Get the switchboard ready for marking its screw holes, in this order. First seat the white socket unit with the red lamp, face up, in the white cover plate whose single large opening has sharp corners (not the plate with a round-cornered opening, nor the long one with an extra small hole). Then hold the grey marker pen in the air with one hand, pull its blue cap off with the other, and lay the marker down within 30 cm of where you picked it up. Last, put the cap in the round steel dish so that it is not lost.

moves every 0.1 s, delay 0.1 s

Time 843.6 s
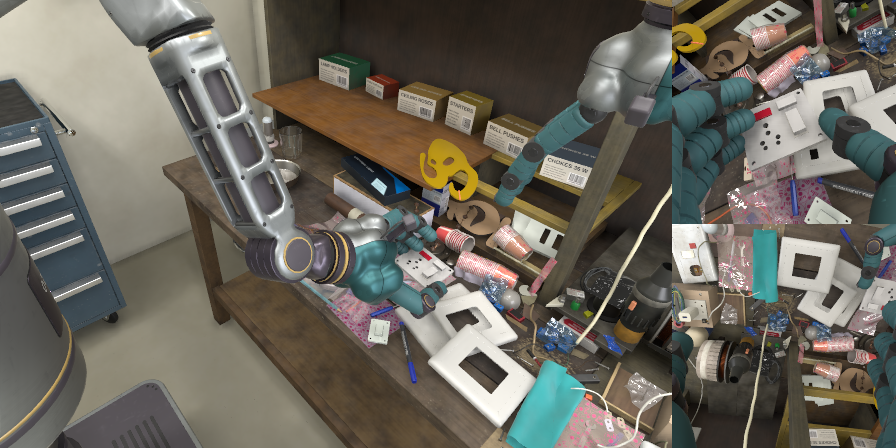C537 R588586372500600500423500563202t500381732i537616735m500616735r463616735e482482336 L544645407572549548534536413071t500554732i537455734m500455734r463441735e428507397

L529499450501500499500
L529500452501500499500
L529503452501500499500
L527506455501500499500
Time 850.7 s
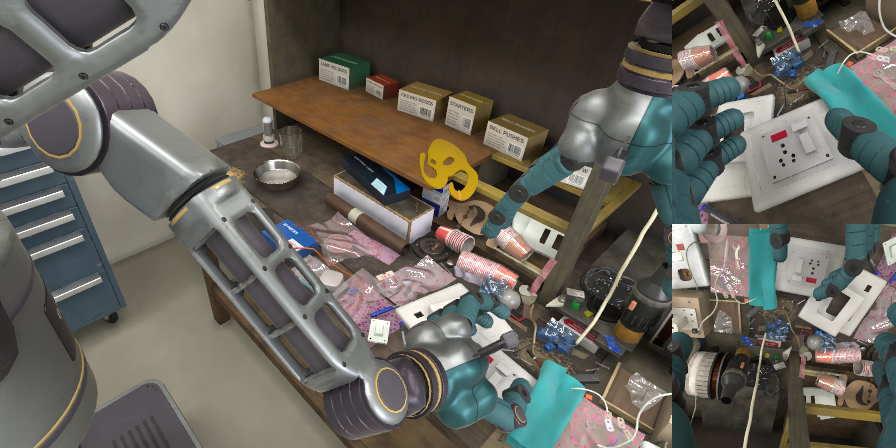C537 R588602372500600500423500563202t500381732i537626732m500616735r463626732e481498337 L570657367572547552536539415091t500561732i537442735m500442735r463441735e428552368

Ri500528482r500528482
Ri500525482r500525482
Ri500516488r500516488
hold
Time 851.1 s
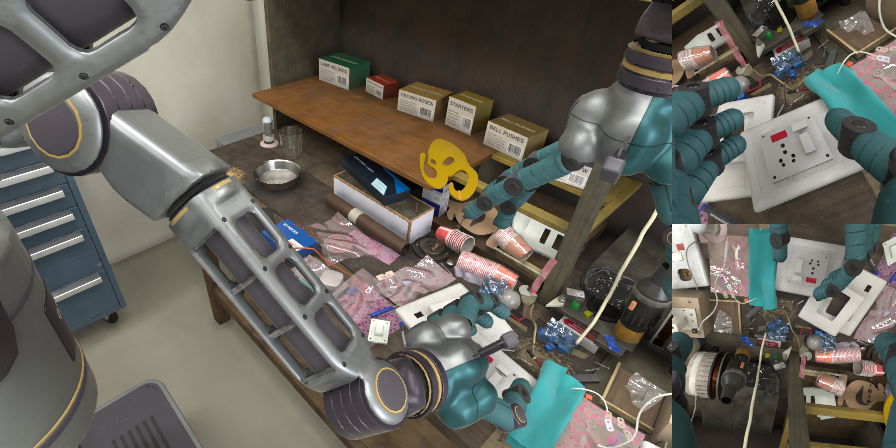C537 R588602372500600500423500563202t500380732i537659711m500616735r463659711e482498337 L570657367572547552536539415091t500561732i537442735m500442735r463441735e428552368

hold
Lt500503501i500494501m500497501r500495501
Lt500517504i500475502m500483503r500476502
Lt500534505i500429493m500463503r500429493
Lt500550500i500417482m500457500r500417482
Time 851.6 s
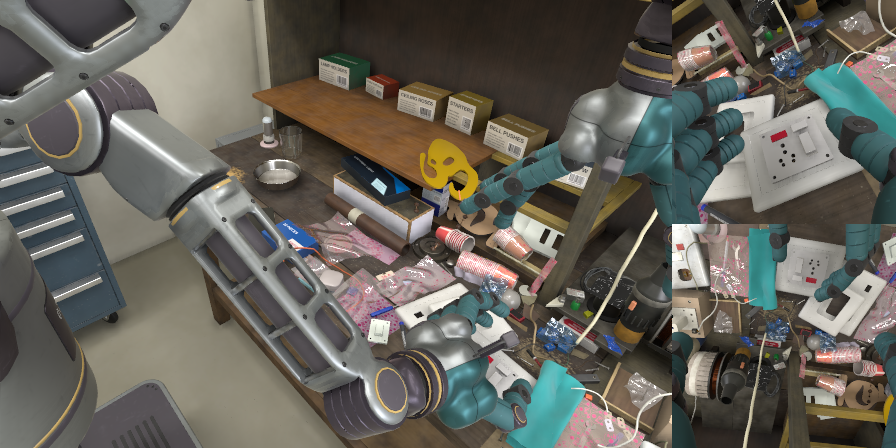C537 R588602372500600500423500563202t500381732i537664707m500616735r463664707e481498337 L570657367572547552536539415100t500565733i537434736m500437736r463434736e428552368

Lt500540498i500434479m500459497r500434479
Lt500528495i500465482m500475496r500466482
Li500481486r500481486
Lt500506498m500496499r500492493
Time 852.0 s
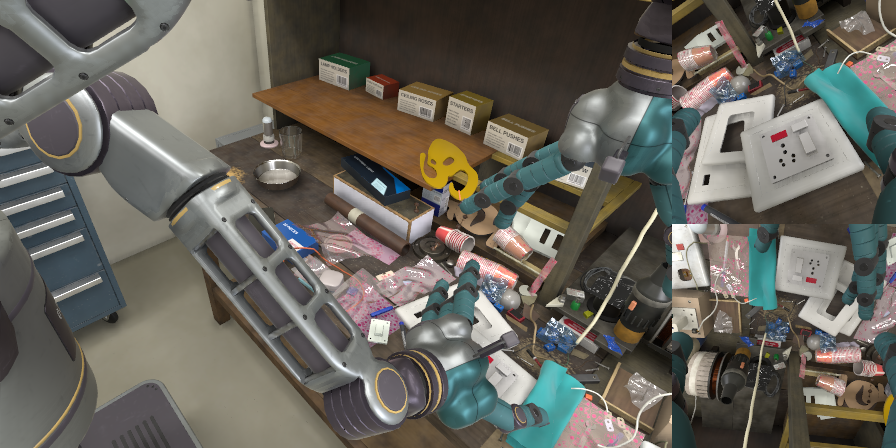C537 R588602372500600500423500563202t500381732i537664707m500616735r463664707e481498337 L570657367571547552536539415197t500613734i537347717m500387736r463347716e428552368

Lt500504499i500494494r500493494
Li500494494
Rt500505500m500495500 L495494504499501500500t500491500i500492493m500506500r500492492
Rt500511500m500489500 L489488510497502499500t500488500m500512500
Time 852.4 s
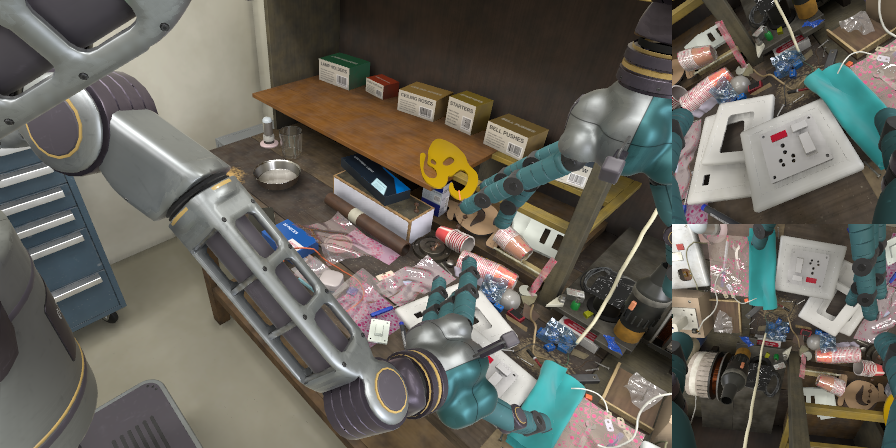C537 R588602372500600500423500563202t500381732i537664707m500616735r463664707e481498337 L570657367572547552536539415202t500619732i537345714m500383735r463344714e428552368

Rt500511500m500489500 L483481518494503499500t500489500m500511500
Rt500510499m500489499 L477477524491505499500t500492499i500496496m500511499r500492493e501444541
Rt500508499m500489499 L473474529490505500500t500494499m500511499e498442555
Rt500506500m500489500 L468473534488506500500t500494500m500511500e494443567
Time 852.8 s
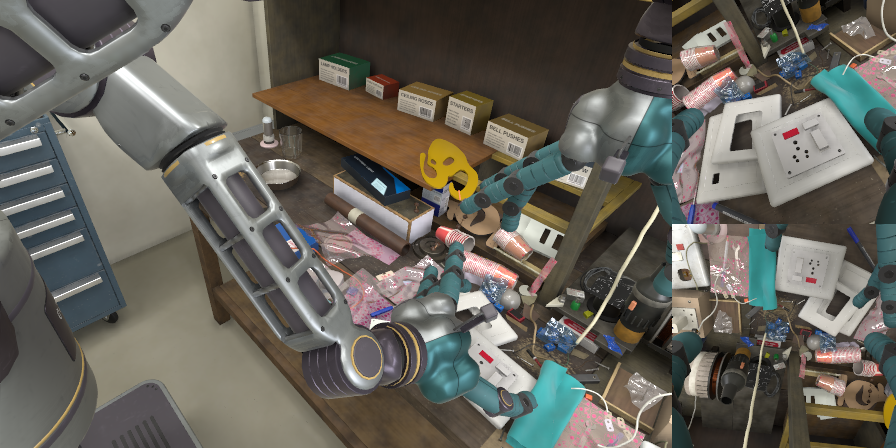C537 R588602372500600500423500563182t500393732i537664707m500603735r463664707e482498337 L565652372575548545533532411181t500606733i537338708m500397735r463343713e429535377

Rt500506500m500488500 L464472536487506500500t500494500m500512500e488445570
R498498500t500507500m500487500 L460476539487507500500t500493500m500513500e483451572
Rt500508500m500488500 L458480539487507500500t500492499m500512500
Rt500508500m500488500 L456486540487507499500t500492499m500512500
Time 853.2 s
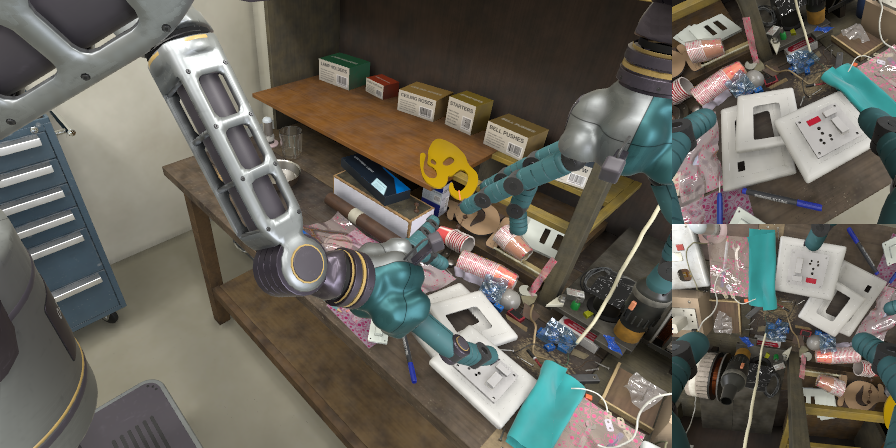C537 R588602372500600500423500563159t500401732i537664707m500588734r463664707e482498337 L552642385580553528523516404159t500599732i537341711m500412734r463338709e424511405

Rt500508500m500487500 L456488539487507499500t500492499m500513500
Rt500509499m500488500 L455489539487507499500t500491500m500512500
R496500500500499500500t500510499m500488500 L456488538486508499500t500491500m500512500e464487575
R489508500500496500500t500510500m500488500 L455489539486508498500t500490500m500512500e461485564
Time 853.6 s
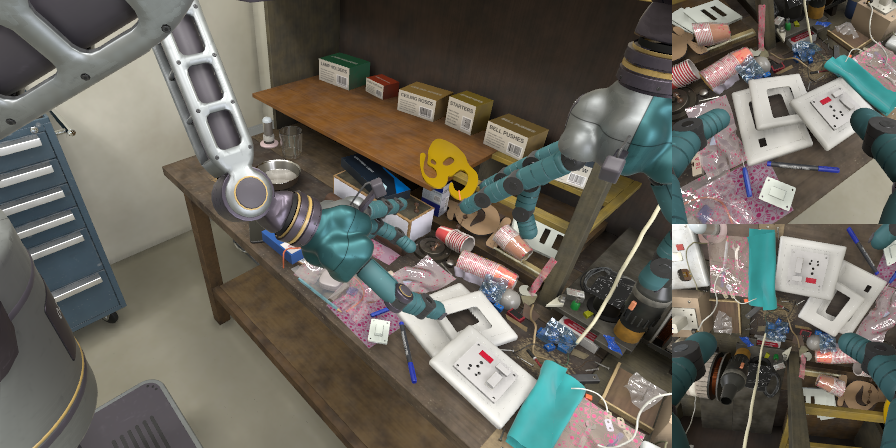C537 R588602372500600500423500563135t500410732i537664707m500573734r463664707e482498337 L534637400583555511514499401134t500590732i537341711m500427734r463338709e413500436

R481518501500492499500t500510500m500488500 L455490539486508498500t500490500m500512500e460485555
R473529501500488499500t500510500m500488500 L454490538487508499500t500489500m500512500e458489553
R468535502500485499500t500511500m500488500 L455489538487508499500t500489500m500512500e456493552
R465539503501484500500t500511500m500488497 L457490538487508498500t500489500m500512500e455498551
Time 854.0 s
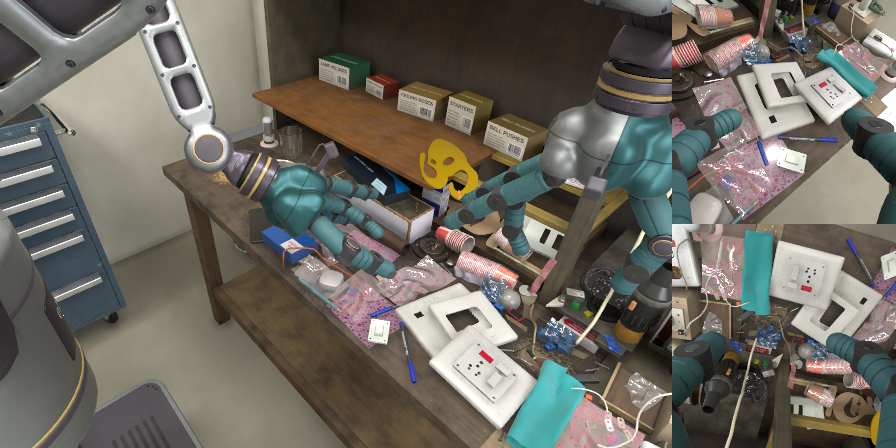C537 R582609372500600499417500555110t500421732i537664707m500559734r463664707e479494334 L517634414584553492503480402109t500579732i537341711m500441734r463338709e396494460

R464539503501483500500t500510500m500488490 L459492536487508498500t500490500m500512500e455503549
R465537502501484501500t500512500m500489484 L461492535488508498500t500488500m500512500e457505544
R466536503501485501500t500512500m500488480 L462492533489508498500t500488500m500512500e459506538
R467536503501485501500t500512500m500489486 L462492533489508498500t500488500m500511500e462506533
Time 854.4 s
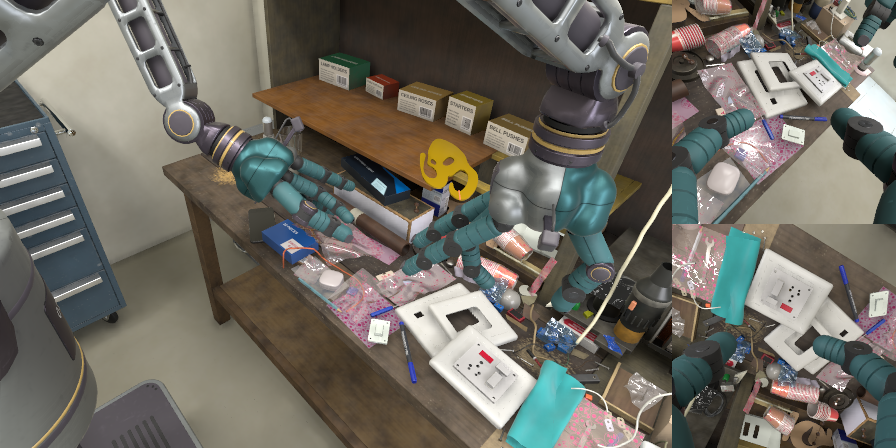C537 R568626373501600499406501534081t500433732i537664707m500542725r463664707e476489330 L501630428583549474493464407082t500566732i537341711m500456734r463338709e378492478

R466538503500485501500t500512500m500490493 L462493533488507498500t500488500m500505500e461510534
R466538502500484500500t500512493m500491498 L462492533488507498500t500488500m500504500e464511530
R463540503501483500500t500512486m500494499 L461492533488508498500t500488500e467512526
R462542502501483501500t500511482m500494500 L464492531489508498500t500488500m500502500
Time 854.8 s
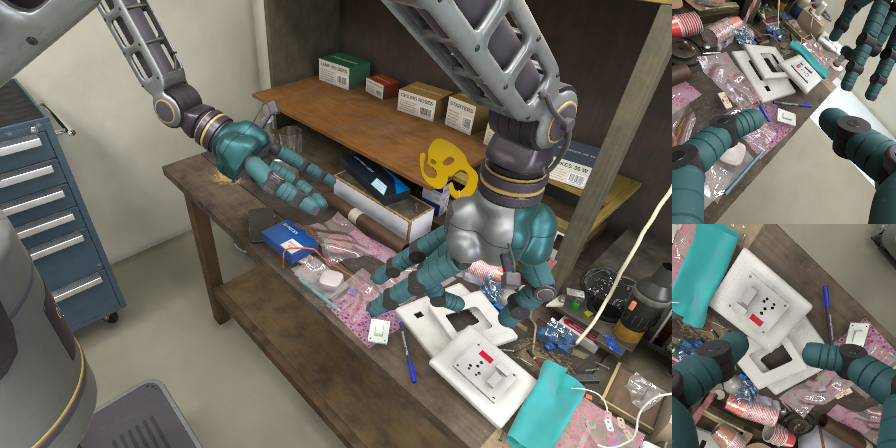C537 R555642375501600499401501513054t500447731i537664707m500530711r463664707e476489329 L486627440582542460484450415059t500553732i537341711m500465734r463338709e363493490

R463541503501483501500t500511482m500495500 L469494526491506499500t500488500
R467537504500485501500t500510488 L478496517493505499500t500499500m500502500
R473529503500488501500t500508494m500498500 L489497508t500498499i500497497m500508498r500500499
R481519501500492501500t500506499 Lt500497500i500495495m500500501r500497497
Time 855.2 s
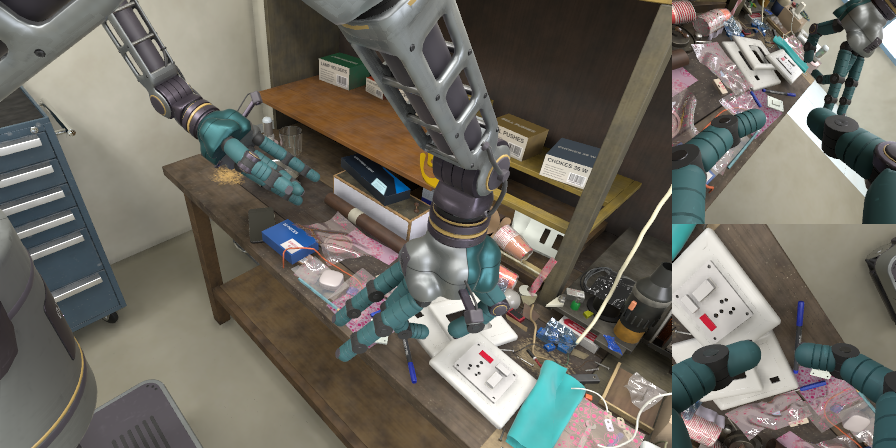C537 R541659376501600499401500489032t500463709i537664707m500523711r463664707e478491329 L474625450578535449477440423045t500540732i537341711m500467734r463338709e354496495

R490508500501496500500t500505501 Lm500498500r500497497
Rt500504501 Lt500496500m500496501
Rt500502500 L498498500t500499500m500500499
R499497500t500502499i500498501m500497498r500498501 Lt500497499i500497497m500507498r500498498
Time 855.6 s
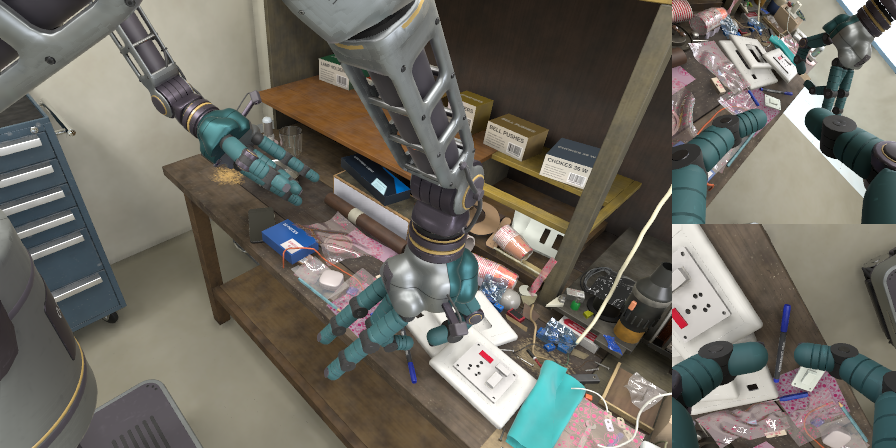C537 R537665376501600500402501481025t500470708i537664707m500523711r463664707e479493330 L473625451578534447475440424042t500538732i537342712m500468734r463341711e354496496

Rt500501500i500500499m500500499r500500499 Lt500501500i500494494m500500501r500495495
Rt500501500i500501499m500499500r500501499 L499499500t500497499i500495496m500504499r500496497
Rt500503499i500498502m500497499r500498502 Lt500498501i500496496m500496501r500494494
Rt500505498i500493506m500494497r500493506 L499500500i500496496r500494494
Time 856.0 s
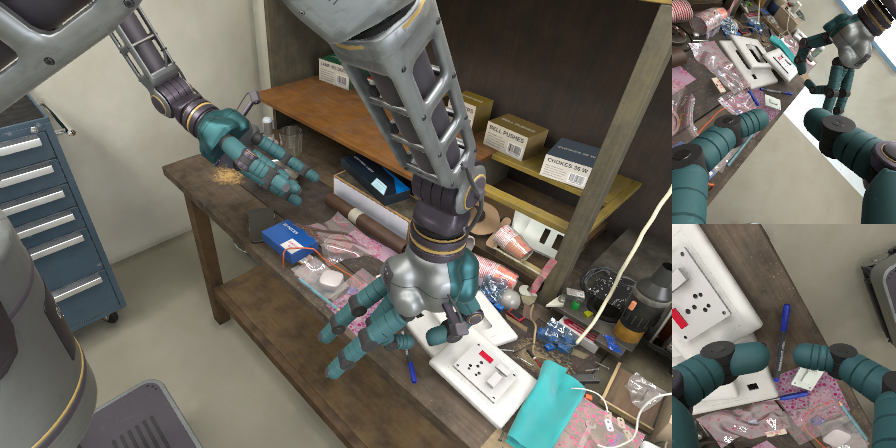C537 R537665376500600500402500481023t500471708i537663707m500522710r463663707e479493329 L473625451578534447475440424039t500537731i537343713m500470734r463341712e353496496

R500498500t500503500i500501500m500502500r500501500 Li500494494r500497497
Rm500504502 Li500496496
R499499500 Li500496496
hold
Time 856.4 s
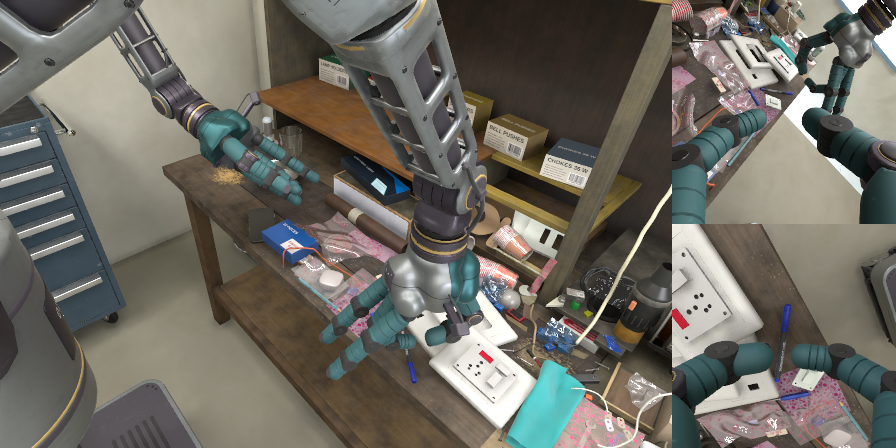C537 R537665376500600500402500481018t500474707i537663707m500521709r463663707e479493329 L473625451578534447475440424039t500535732i537344714m500468734r463336706e354497496

Lt500498500i500490491m500501500
R497503506500500498500
R495511513501500496500 Lt500495498i500492493m500506498r500503503
R493522522501499492500 Lt500497500i500493494m500503500r500500501
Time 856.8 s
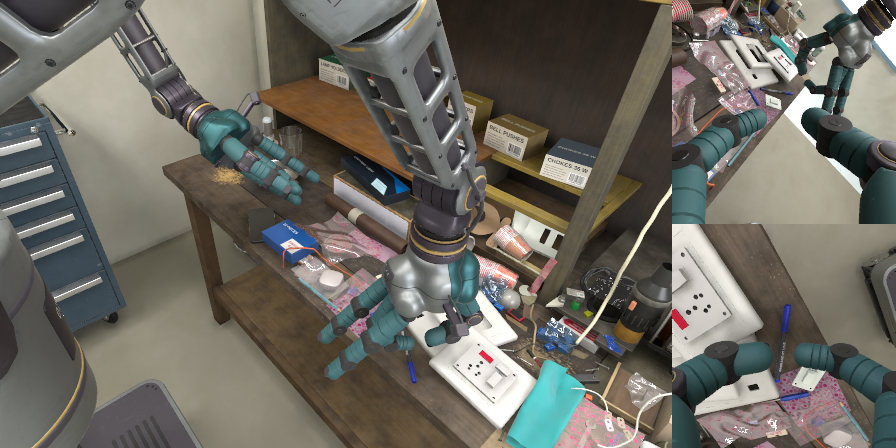C537 R537665377501600500402501482020t500474708i537664706m500523711r463664706e479493330 L473625451578534447475440424037t500534732i537343713m500468734r463336706e354497496

R493529526501499490500 Lt500497499i500495495m500503499r500501501
R492533524501499491500 Lt500500501i500494494m500498501r500499499
R494533516 Lt500499500i500497497m500501500
R497528507 Lt500495498i500504503m500507498r500501500
